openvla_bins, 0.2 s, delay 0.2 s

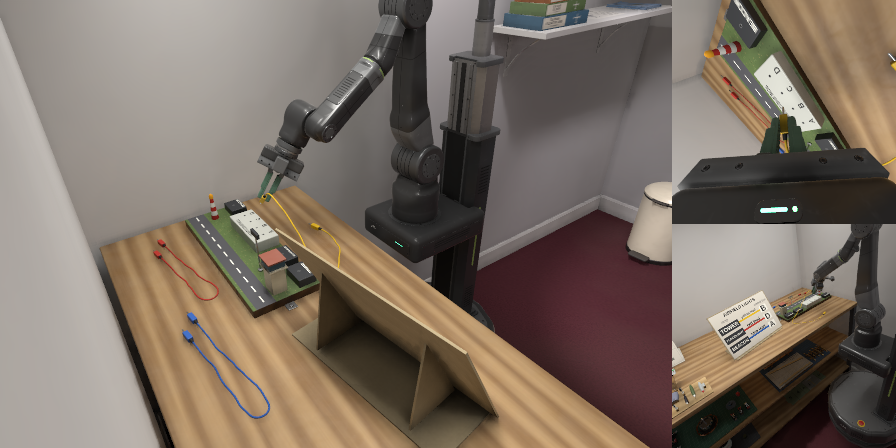R -186 -75 1209, -46 86 22, 88 42 21, 11. Base. Camera 690, -4 -85 -52

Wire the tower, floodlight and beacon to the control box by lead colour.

122 135 126 96 154 118 0 128 128 128
